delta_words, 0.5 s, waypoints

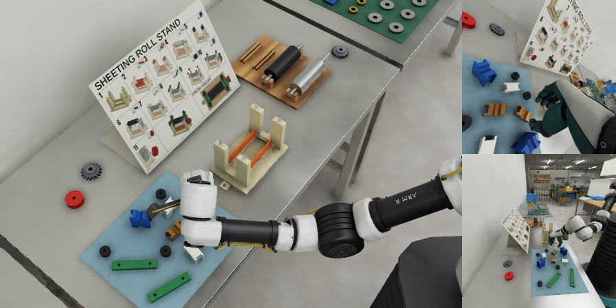R -88 1145 654, 12 99 3, -26 0 97, 37, tips 15 21 124, 21 73 125, 4 73 125, -12 74 121, -27 75 109. Base. Camera 1233, 0 82 57, 100 0 0

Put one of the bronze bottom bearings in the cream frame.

R left 1 down 69 away 2 cw 2t500500500i500500500m500500500r500500500l500499500 B500500500
